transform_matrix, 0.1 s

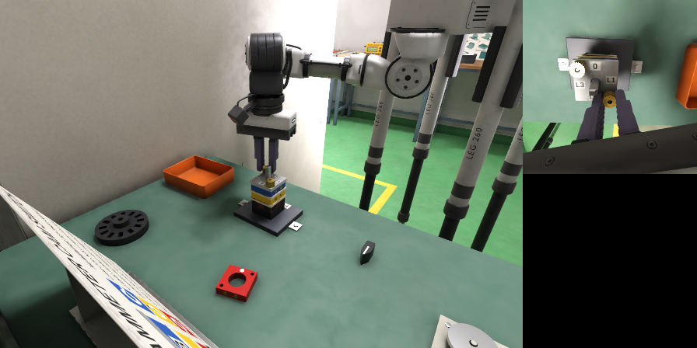R 672 20 111, -1 -1 -100, 62 -78 0, 16. Base. Camera 945 510 390, -41 -78 -47, -88 48 -1
matrix: 0.784 0.621 -0.005 0.672 0.621 -0.784 -0.006 0.020 -0.008 0.001 -1.000 0.111; gripper: 0.016
base: 0.000 0.000 0.000

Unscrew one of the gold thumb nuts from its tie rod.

matrix: 0.787 0.617 -0.005 0.671 0.617 -0.787 -0.006 0.020 -0.008 0.002 -1.000 0.114; gripper: 0.027
